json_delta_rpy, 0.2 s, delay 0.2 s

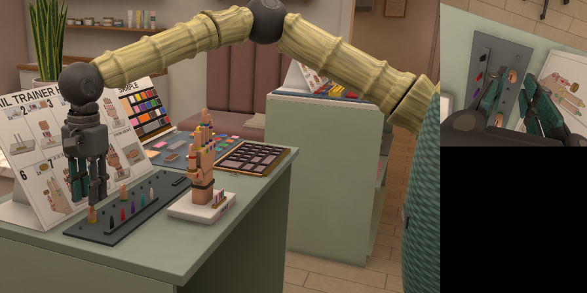R 841 50 76, -1 1 -100, 98 -17 -1, 30. Camera 367 899 481, 21 -93 -30, -97 -23 2

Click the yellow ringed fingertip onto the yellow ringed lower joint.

{"arm": {"position": {"x": -0.4, "y": 0.0, "z": -9.1}, "rotation": {"roll": 0.1, "pitch": 0.1, "yaw": 1.2}, "grip": 0.22}}
